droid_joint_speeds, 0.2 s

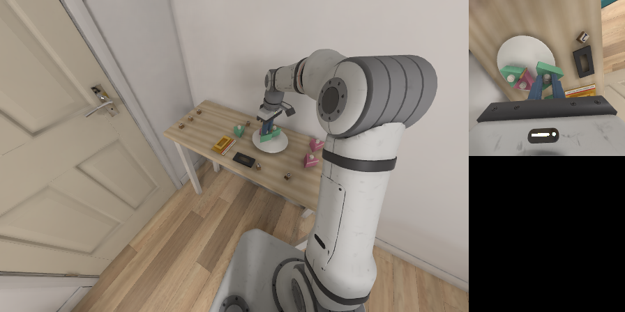R joints -32 27 91 0 62 -39, 538 297 930, 0 0 -100, -94 34 0, 18. Torso joints 383. Base. Camera -8 185 1408, 56 28 -78, 45 -89 0

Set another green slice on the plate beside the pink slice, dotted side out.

[-0.01, 0.37, -0.62, 0.00, 0.24, -0.46, 0.85, 0.000, 0.000, 0.000, 0.00]
